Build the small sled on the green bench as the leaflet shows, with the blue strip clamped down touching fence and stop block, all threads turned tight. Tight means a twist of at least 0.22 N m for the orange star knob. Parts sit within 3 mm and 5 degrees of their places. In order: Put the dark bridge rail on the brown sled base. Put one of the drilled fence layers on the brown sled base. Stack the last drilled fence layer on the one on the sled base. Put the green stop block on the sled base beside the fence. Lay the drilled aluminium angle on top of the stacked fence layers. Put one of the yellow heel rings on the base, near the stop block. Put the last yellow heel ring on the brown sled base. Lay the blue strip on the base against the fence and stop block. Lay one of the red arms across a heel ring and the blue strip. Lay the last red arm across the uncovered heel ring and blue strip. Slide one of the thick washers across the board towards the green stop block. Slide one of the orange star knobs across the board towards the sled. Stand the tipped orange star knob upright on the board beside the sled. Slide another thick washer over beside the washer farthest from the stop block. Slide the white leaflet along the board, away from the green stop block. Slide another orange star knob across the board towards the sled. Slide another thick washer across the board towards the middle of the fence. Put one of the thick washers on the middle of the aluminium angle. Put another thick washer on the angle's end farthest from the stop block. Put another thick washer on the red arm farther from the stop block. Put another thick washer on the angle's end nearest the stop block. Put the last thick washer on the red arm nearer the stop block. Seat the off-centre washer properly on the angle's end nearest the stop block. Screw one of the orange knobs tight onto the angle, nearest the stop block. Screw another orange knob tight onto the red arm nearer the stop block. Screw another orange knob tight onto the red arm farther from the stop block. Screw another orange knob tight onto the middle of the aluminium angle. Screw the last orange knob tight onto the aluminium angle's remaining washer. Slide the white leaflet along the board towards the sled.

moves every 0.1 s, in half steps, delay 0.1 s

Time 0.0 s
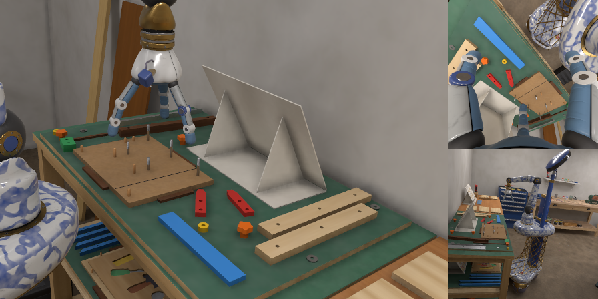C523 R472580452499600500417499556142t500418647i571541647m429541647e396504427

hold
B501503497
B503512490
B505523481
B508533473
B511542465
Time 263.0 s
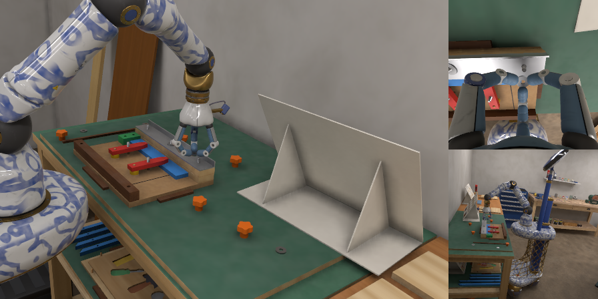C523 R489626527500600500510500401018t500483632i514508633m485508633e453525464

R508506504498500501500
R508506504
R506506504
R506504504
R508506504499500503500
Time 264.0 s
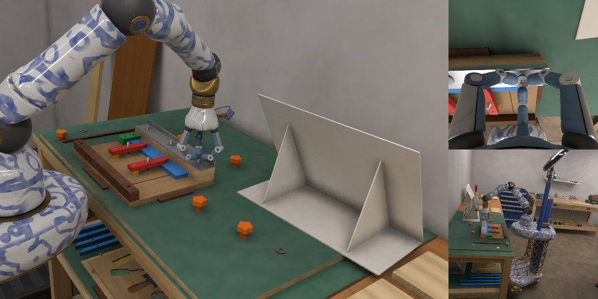C523 R492630528498600498510498401018t500482633i514508632m485507632e457529466

R500500500
hold
hold
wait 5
R500504500499502498500
hold
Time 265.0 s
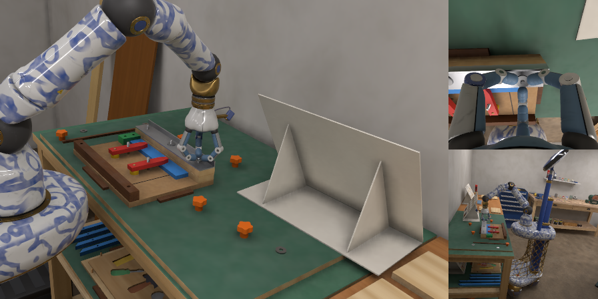C523 R492630528498600498510499401018t500482633i514508632m485507632e457529466

R500500500500500500500
hold
hold
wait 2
Rt500504497i494497496m507496495
hold
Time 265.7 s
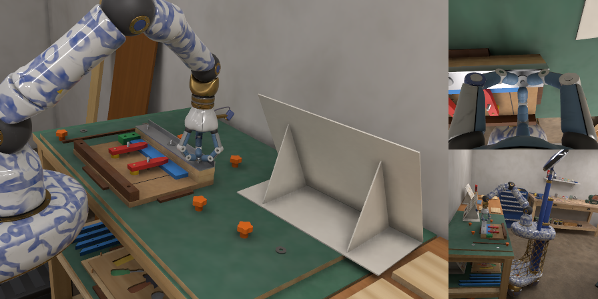C523 R492630528499600499510499400018t500482633i514508632m485507632e457529466

R501502502
R504504505
R502502506
R499502504
R497502503
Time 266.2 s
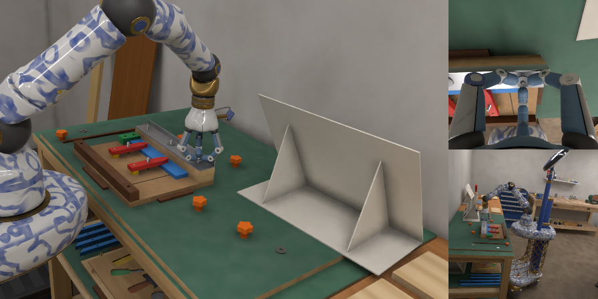C523 R492631529499600499510499400018t500483632i514509632m485508633e457529466

R496502499
R495502498
R495502498
R497502497
R499502496
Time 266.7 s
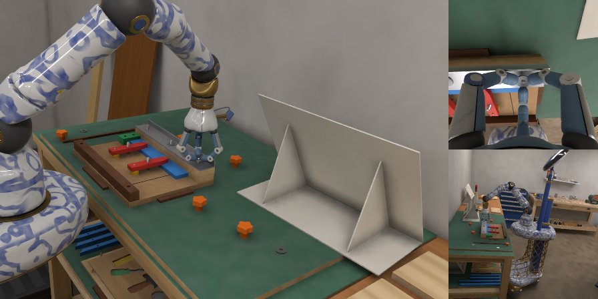C523 R491631528499600499509499400018t500482632i515508633m486508632e457529466

R501502496
R503502497t500504498i492497495m505496496
R506502498
R506502500
R505502502
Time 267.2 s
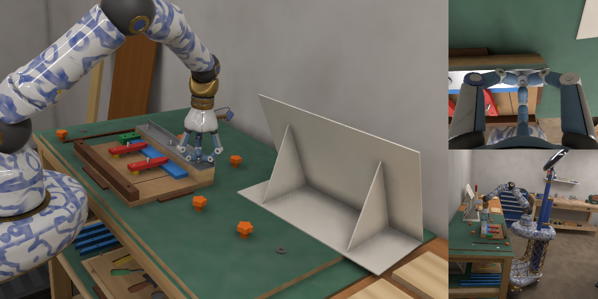C523 R492631528499600499510499400018t500482632i514508632m486507632e457529466

R506502504
R504504505
R502502506i495495496m507496496
R499502503
R497502499
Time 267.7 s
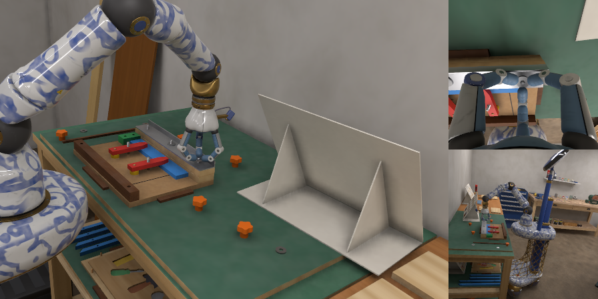C523 R492631529499600499510499400018t500483632i513509632m485507632e458530466

hold
hold
hold
Rt500502499i497498498m504498498
Rt500501500i499500500m501500500
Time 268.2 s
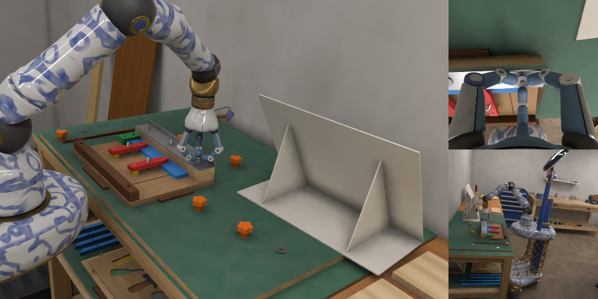C523 R492631528499600499510499400018t500482632i514507632m485507632e457529466

Rt500499500i501501500m499500500
Rt500498500i502501500m498501500
Rt500497500m497501500
Rt500496500i503502500m497502500
Rt500492501i505503500m495503500
